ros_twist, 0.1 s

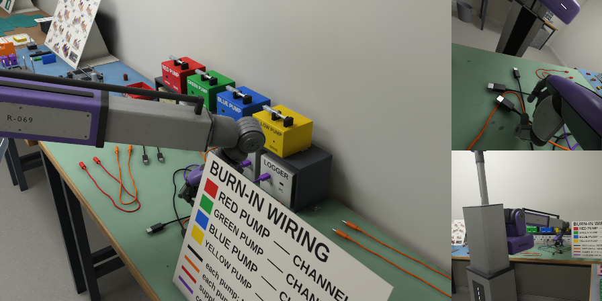R 592 26 835, -3 -8 -100, -94 34 0, 9, tips 18 28 104, 18 68 105, 6 36 86, -9 31 79, -18 32 70. Base. Camera 483 -861 1530, 16 84 -51, 98 -20 -1

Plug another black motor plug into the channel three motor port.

twist: {linear: {x: -0.033, y: -0.069, z: -0.066}, angular: {x: -0.45, y: 0.20, z: -0.09}}
gripper: {position: 0.009}
thumb: {thumb_x: 0.000, thumb_y: 0.000, thumb_z: 0.000}
index: {index_x: 0.000, index_y: 0.000, index_z: 0.000}
middle: {middle_x: 0.000, middle_y: 0.000, middle_z: 0.000}
ring: {ring_x: 0.000, ring_y: 0.000, ring_z: 0.000}
little: {little_x: 0.000, little_y: 0.000, little_z: 0.000}
cmd_vel: {linear: {x: 0.000, y: 0.000}, angular: {z: 0.00}}
